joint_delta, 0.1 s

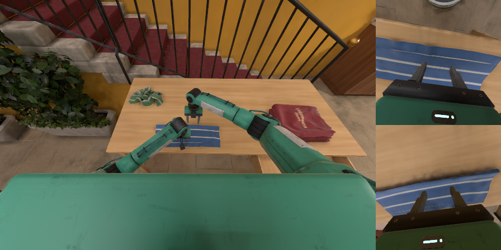R joints 54 12 -73 67 60 -89 -127, 606 -35 897, -15 0 -99, -3 -100 1, 60. L joints 21 14 -51 100 18 -95 50, 487 40 877, 17 -1 -99, 3 100 -1, 60. Torso joints 829. Base. Head 0 57. Camera 126 0 1606, 54 0 -84, 0 -100 0

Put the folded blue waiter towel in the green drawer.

R494466490473482518508500 L500477482504472494517495 B500500500 E500500
